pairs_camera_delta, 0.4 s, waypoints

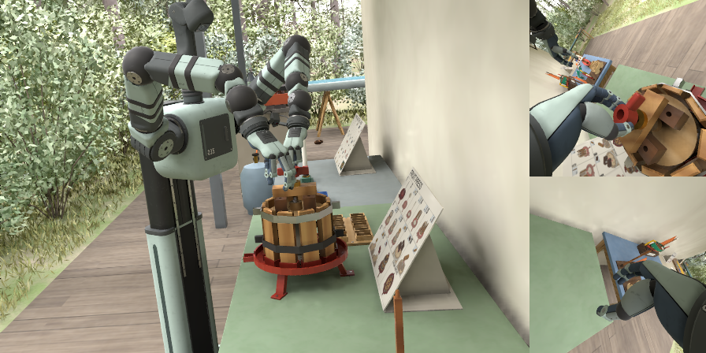R 31 13 1176, 11 96 24, 55 15 -82, 53, tips 13 6 104, 20 72 105, 6 72 105, -8 34 55. L 80 -20 1529, 11 97 24, 29 -26 92, 25, tips 12 -19 104, 20 -58 105, 5 -57 105, -8 -36 47. Base. Camera 686, -10 -97 -24

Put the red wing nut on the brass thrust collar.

R: position x=+0 y=+0 z=+0 rotation rx=+0.0 ry=+0.0 rz=+0.1 grip=+1 thumb thumb_x=+0 thumb_y=-1 thumb_z=+0 index index_x=+0 index_y=+1 index_z=+0 middle middle_x=+0 middle_y=-1 middle_z=+0 ring ring_x=+0 ring_y=+0 ring_z=+0 | L: position x=-1 y=+3 z=+1 rotation rx=+2.2 ry=+23.5 rz=+6.1 grip=-15 thumb thumb_x=+1 thumb_y=-20 thumb_z=-6 index index_x=-1 index_y=+10 index_z=-3 middle middle_x=+0 middle_y=+8 middle_z=-3 ring ring_x=+0 ring_y=+0 ring_z=+0 | base forward=+0 left=+0 turn_left=+0.0
